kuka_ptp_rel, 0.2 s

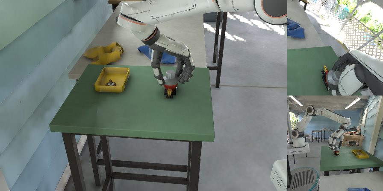R joints 40 33 76 -68 112 90, 415 -469 917, -1 0 -100, -95 -32 1, 48, tips 18 32 176, 31 102 178, 5 101 178, -18 96 173, -39 100 155. Torso joints 416. Camera 602 472 1458, -8 -84 -54, -99 12 -4

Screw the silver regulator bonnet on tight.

GRIP(34.5)
SET_thumb({thumb_x -9.2, thumb_y -28.8, thumb_z 8.4})
SET_index({index_x 1.2, index_y 16.9, index_z 3.7})
SET_middle({middle_x -1.2, middle_y 10.2, middle_z 2.9})
